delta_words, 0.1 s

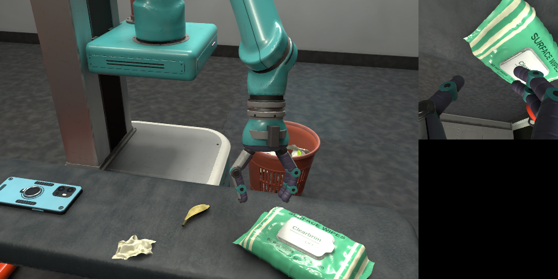R 90 385 480, 0 93 -36, 98 7 16, 55, tips 0 -35 122, 10 35 123, -10 34 123. Camera 876, 0 51 86, 100 0 0

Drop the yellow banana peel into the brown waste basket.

R left 22 up 1 away 13 tipaway 4 cw 8 tipright 2 open 1t500500500i500500500m500500500
